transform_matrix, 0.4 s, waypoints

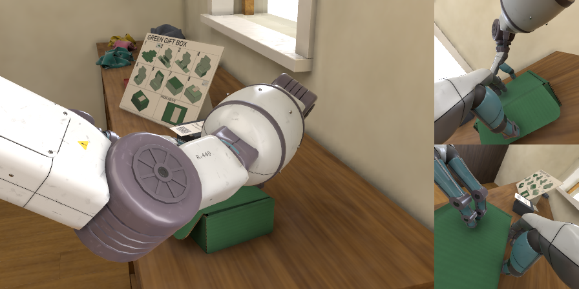R 807 -22 57, -1 0 -100, 15 99 0, 50, tips 21 23 153, 30 93 154, 6 93 155. L 641 -9 83, 43 -2 -90, -90 4 -43, 94, tips 23 -3 155, 30 -118 155, 6 -118 155. Base. Camera 248 -772 535, 50 78 -38, 84 -54 -1
right matrix: -0.989 0.151 -0.006 0.807 0.151 0.989 0.002 -0.022 0.006 0.001 -1.000 0.057; gripper: 0.050; thumb: 0.021 0.023 0.153; index: 0.030 0.093 0.154; middle: 0.006 0.093 0.155
left matrix: -0.045 -0.901 0.431 0.641 -0.999 0.041 -0.018 -0.009 -0.001 -0.431 -0.902 0.083; gripper: 0.094; thumb: 0.023 -0.003 0.155; index: 0.030 -0.118 0.155; middle: 0.006 -0.118 0.155
base: 0.000 0.000 0.000

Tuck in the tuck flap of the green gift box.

right matrix: -0.989 0.145 0.001 0.806 0.145 0.989 0.002 -0.022 -0.001 0.002 -1.000 0.058; gripper: 0.049; thumb: 0.023 0.023 0.153; index: 0.031 0.092 0.155
left matrix: -0.044 -0.950 0.308 0.611 -0.999 0.043 -0.012 -0.008 -0.002 -0.308 -0.951 0.116; gripper: 0.096; thumb: 0.023 -0.001 0.153; index: 0.030 -0.119 0.155; middle: 0.006 -0.119 0.155
